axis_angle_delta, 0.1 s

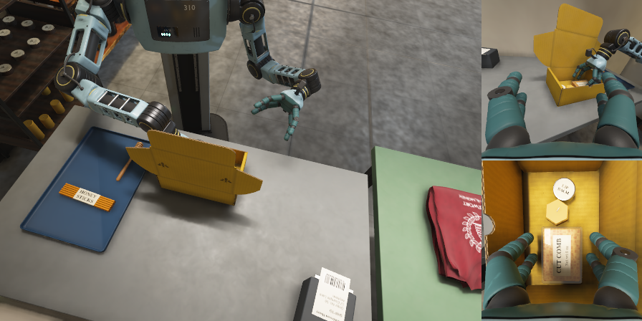R 541 20 845, 15 39 -91, 94 -35 0, 81, tips 19 -49 131, 19 49 132, -19 48 131, -19 -48 132. L 460 272 958, 70 -71 -7, -69 -70 18, 112, tips 19 66 131, 19 -66 131, -19 -66 131, -19 66 131. Base. Camera 990 49 1603, -52 14 -85, 12 99 9

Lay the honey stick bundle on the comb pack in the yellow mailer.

right position: -0.7 -1.5 5.7; rotation: 0.99 0.13 0.00 0.5; gripper: 7.4; thumb: 0.0 0.6 0.0; index: 0.0 -0.4 0.0; middle: 0.0 -0.5 0.0; ring: 0.0 0.5 0.0
left position: 0.0 0.0 0.0; rotation: 0.84 -0.55 0.06 0.1
base: 0.0 0.0 0.0
